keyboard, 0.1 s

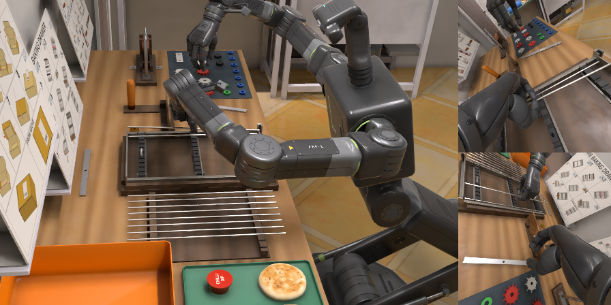R -36 832 1794, 0 100 0, -54 0 -84, 22, tips 15 28 124, 24 65 125, 6 65 125, -10 40 66, -21 40 59. L -54 910 1524, 15 99 1, 12 0 -99, 0, tips 18 -37 106, 19 -52 108, 7 -45 62, -10 -43 56, -22 -42 51. Base. Camera 1803, 3 54 84, 100 -5 0

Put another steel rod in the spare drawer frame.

L> f1
